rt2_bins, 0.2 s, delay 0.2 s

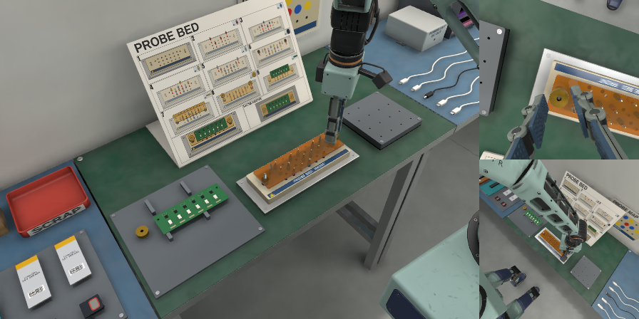R 469 -88 80, 0 0 -100, -59 81 0, 35. Base. Camera -8 411 690, 61 -32 -72, -51 -86 -5

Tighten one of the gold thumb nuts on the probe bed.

0 128 128 130 128 128 216 191 128 128 128
